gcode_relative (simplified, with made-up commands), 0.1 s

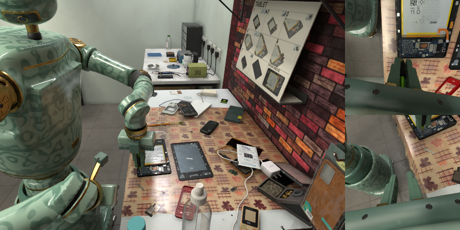R 357 -242 62, -1 68 -73, 100 1 -1, 20. L 430 -106 56, 2 0 -100, 100 -3 2, 10. Base. Camera 561 -659 553, -3 87 -48, 100 5 1

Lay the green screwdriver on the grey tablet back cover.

T1 G91 G1 X0.0 Y0.0 Z0.0 A0.0 B0.0 C0.0 S24.1
T2 G91 G1 X-0.9 Y0.1 Z7.0 A-0.2 B0.1 C0.5 S0.2
